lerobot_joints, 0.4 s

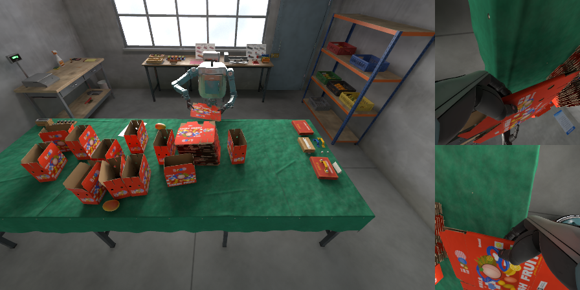R joints 58 53 -55 100 71 -58 162, 592 -214 169, 60 74 -29, -7 -31 -95, 5, tips 15 35 124, 21 55 125, 4 56 125. L joints 12 14 -11 96 76 -47 123, 534 85 111, 61 -70 37, -12 38 92, 6, tips 16 -33 124, 22 -53 125, 4 -55 125. Torso joints 287. Base. Camera 2488 98 1322, -74 0 -67, -2 100 1
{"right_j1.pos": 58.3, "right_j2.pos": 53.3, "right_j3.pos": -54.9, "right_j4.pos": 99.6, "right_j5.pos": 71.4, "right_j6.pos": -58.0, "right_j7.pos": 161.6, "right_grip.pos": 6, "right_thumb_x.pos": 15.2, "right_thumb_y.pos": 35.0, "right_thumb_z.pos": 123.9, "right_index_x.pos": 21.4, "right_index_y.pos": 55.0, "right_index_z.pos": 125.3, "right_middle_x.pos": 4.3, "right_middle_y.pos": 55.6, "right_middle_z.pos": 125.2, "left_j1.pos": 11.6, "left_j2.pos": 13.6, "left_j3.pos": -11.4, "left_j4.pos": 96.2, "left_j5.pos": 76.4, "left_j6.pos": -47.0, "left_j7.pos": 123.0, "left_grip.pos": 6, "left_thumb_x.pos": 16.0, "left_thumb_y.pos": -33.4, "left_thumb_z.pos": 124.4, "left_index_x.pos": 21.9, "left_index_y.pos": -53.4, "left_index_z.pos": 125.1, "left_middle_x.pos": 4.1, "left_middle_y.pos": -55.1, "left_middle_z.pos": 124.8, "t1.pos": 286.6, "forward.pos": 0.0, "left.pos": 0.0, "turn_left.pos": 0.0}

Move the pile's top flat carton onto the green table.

{"right_j1.pos": 52.1, "right_j2.pos": 55.4, "right_j3.pos": -58.7, "right_j4.pos": 100.1, "right_j5.pos": 68.5, "right_j6.pos": -50.9, "right_j7.pos": 161.4, "right_grip.pos": 0, "right_thumb_x.pos": 17.1, "right_thumb_y.pos": 52.7, "right_thumb_z.pos": 117.5, "right_index_x.pos": 20.3, "right_index_y.pos": 43.1, "right_index_z.pos": 120.3, "right_middle_x.pos": 4.5, "right_middle_y.pos": 50.4, "right_middle_z.pos": 122.9, "left_j1.pos": 7.3, "left_j2.pos": 12.8, "left_j3.pos": -13.9, "left_j4.pos": 88.4, "left_j5.pos": 85.6, "left_j6.pos": -42.2, "left_j7.pos": 109.0, "left_grip.pos": 0, "left_thumb_x.pos": 20.4, "left_thumb_y.pos": -56.3, "left_thumb_z.pos": 115.4, "left_index_x.pos": 20.3, "left_index_y.pos": -41.3, "left_index_z.pos": 120.0, "left_middle_x.pos": 4.3, "left_middle_y.pos": -50.9, "left_middle_z.pos": 123.4, "t1.pos": 286.4, "forward.pos": 0.1, "left.pos": 0.1, "turn_left.pos": 0.0}
